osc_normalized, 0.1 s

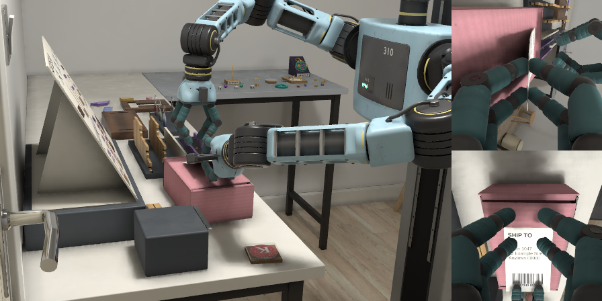R 532 -85 130, 3 -1 -100, -100 -7 -3, 22, tips 19 -19 131, 19 19 131, -19 19 131, -19 -19 131. L 523 44 112, 5 -91 -41, 2 -41 91, 0, tips 19 8 130, 19 -4 130, -19 -4 130, -19 8 130. Base. Camera 852 1167 508, -29 -91 -30, -96 29 3

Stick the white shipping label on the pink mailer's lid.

[-0.007, 0.059, -0.063, 0.006, 0.000, -0.007, 0.60, 0.000, 0.000, 0.000, 0.000, 0.000, 0.000, 0.000, 0.000, 0.000, 0.000, 0.000, 0.000, 0.006, 0.007, -0.010, 0.074, 0.000, 0.002, 1.00, 0.000, 0.000, 0.000, 0.000, -0.009, 0.002, 0.000, -0.009, 0.004, 0.000, 0.000, 0.000, 0.000, 0.000, 0.000]
